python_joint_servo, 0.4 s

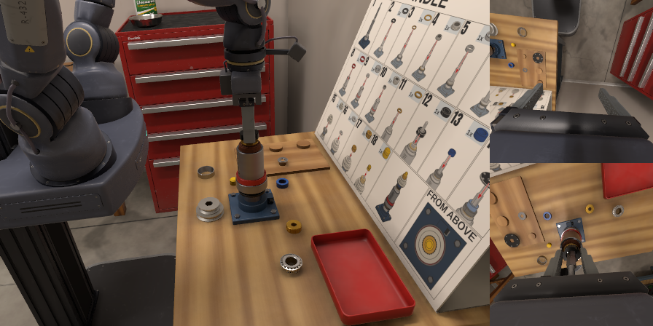R joints 22 20 31 109 -35 61 -144, 414 -226 183, 0 0 -100, -14 -99 0, 35. L joints -14 17 3 83 -20 86 20, 452 184 342, 0 0 -100, 0 100 0, 110. Torso joints 503. Base. Camera 337 -831 481, 9 85 -52, 99 -14 -5
right.servo_j([0.378, 0.355, 0.539, 1.907, -0.612, 1.066, -2.521])
right.gripper.move(0.035)
left.servo_j([-0.248, 0.299, 0.053, 1.450, -0.350, 1.504, 0.342])
left.gripper.move(0.110)
torso.move(0.503)
base.move(0.000, 0.000, 0.000)

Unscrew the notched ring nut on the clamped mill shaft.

right.servo_j([0.386, 0.355, 0.549, 1.906, -0.613, 1.071, -2.595])
right.gripper.move(0.050)
